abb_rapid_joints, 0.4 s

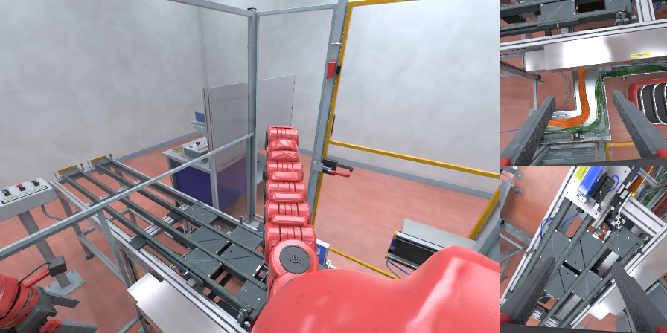R joints 55 34 1 4 2 -38 -86, 467 -695 412, 8 -6 -99, -48 87 -9, 80. L joints 34 24 -36 13 2 -40 126, 612 -97 385, 5 -43 -90, -100 1 -6, 80. Torso joints 842. Head -55 27. Camera 137 -78 909, 51 -73 -46, -82 -57 0
T_ROB_R: MoveAbsJ [54.7,34.1,1.5,4.5,1.5,-38.2,-86.1], vmax, fine, tool0;
T_ROB_R: g_MoveTo 80.0;
T_ROB_L: MoveAbsJ [33.6,24.3,-36.5,13.0,2.4,-39.6,126.0], vmax, fine, tool0;
T_ROB_L: g_MoveTo 80.0;
Set_torso [842.5];
Set_head [-55.1,27.0];

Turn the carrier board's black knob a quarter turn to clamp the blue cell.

T_ROB_R: MoveAbsJ [73.4,34.1,-8.2,4.6,5.0,-38.5,-92.6], vmax, fine, tool0;
T_ROB_L: MoveAbsJ [33.5,24.3,-36.4,13.1,2.5,-39.6,125.9], vmax, fine, tool0;
Set_head [-55.0,27.1];
